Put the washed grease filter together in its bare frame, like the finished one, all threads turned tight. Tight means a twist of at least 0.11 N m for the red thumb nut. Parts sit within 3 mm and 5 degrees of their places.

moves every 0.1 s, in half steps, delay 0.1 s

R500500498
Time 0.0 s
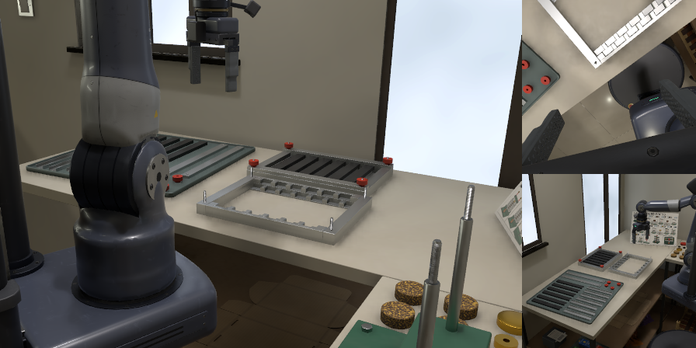C517 R478537519500600500563500423110e453464439

B499504503
B496515510
B493530519
B489544527
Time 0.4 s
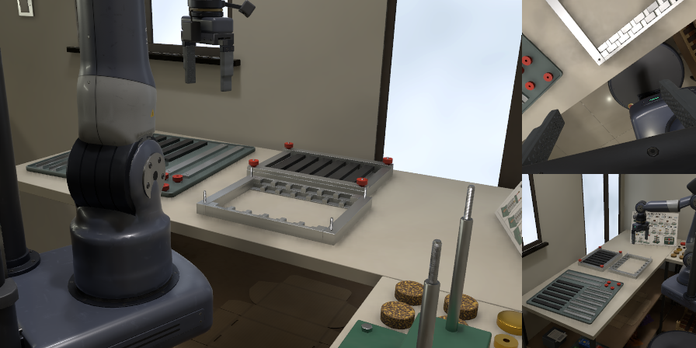C517 R468537525500600501566501425110e448464444

B487553533
B485556536
B486555536
B487549532
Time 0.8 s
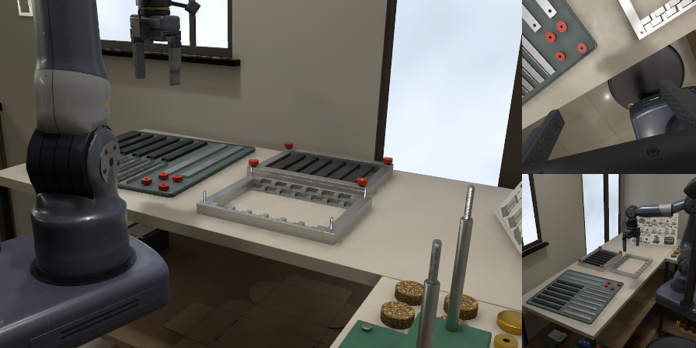C517 R440537540500600500573500432110e426464458

B490540526
B493527518
B497512509
B499509506
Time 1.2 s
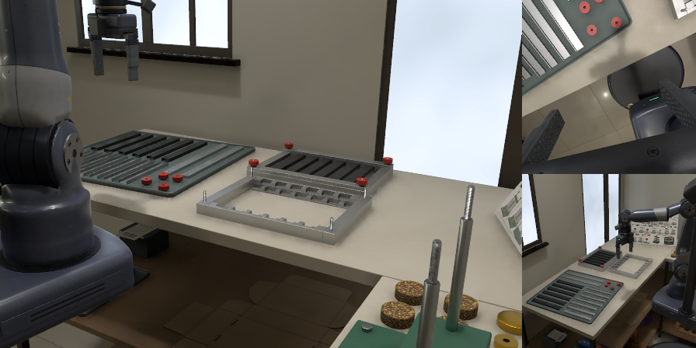C517 R423537548500600500577500436110e414464465

B500519511
B499535521
B497547529
B496555533
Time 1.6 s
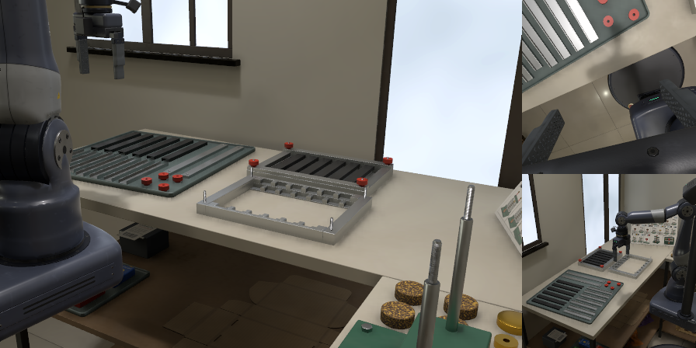C517 R404537558500600500581501441110e403464473

B496558534
R500498500 B497555533
B497547529
B498536523
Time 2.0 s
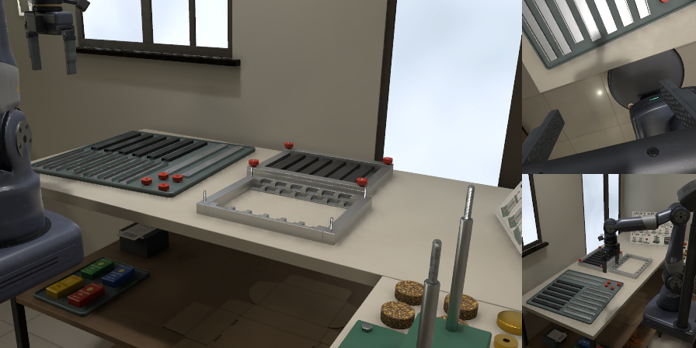C517 R375537571500600500586500449110e381464487

B498523514
hold
hold
hold
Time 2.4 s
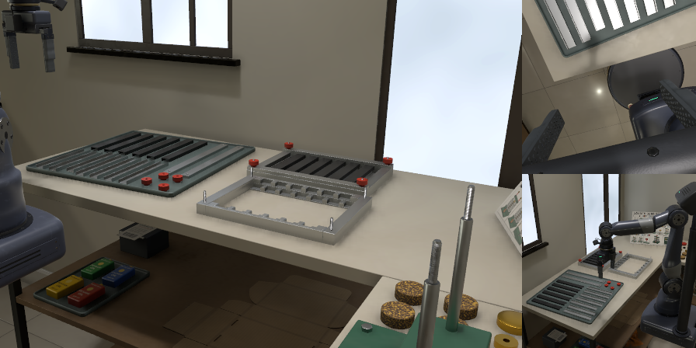C517 R371537572500600500587500451110e375464489

hold
hold
hold
hold
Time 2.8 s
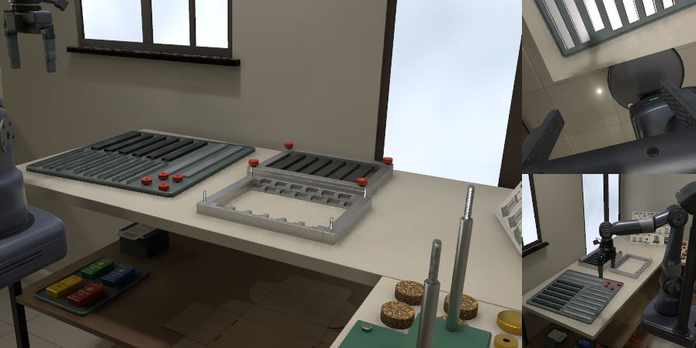C517 R370537572500600500587500451110e375464489

R522496500500492500500
R542494504500484500500
R558492507500476500500
R566492507500472500500
